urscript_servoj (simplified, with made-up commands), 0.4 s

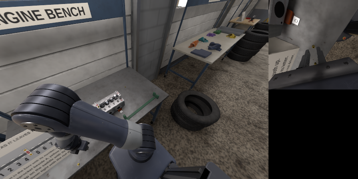R joints -49 45 105 -1 30 98, 308 288 55, 0 -1 -100, -74 -67 0, 24. Torso joints 574. Base. Head -40 48. Camera 1 104 778, 51 -43 -74, -65 -76 0
servoj([-0.8606, 0.7941, 1.8274, -0.0101, 0.5228, 1.7043])
rq_move(199)
set_torso([0.574])
set_base([0.000, 0.000, 0.0000])
set_head([-0.7040, 0.8369])

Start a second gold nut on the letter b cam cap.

servoj([-0.8603, 0.8224, 1.8270, -0.0069, 0.4910, 1.6941])
set_base([0.000, 0.000, 0.0001])
set_head([-0.7013, 0.8373])
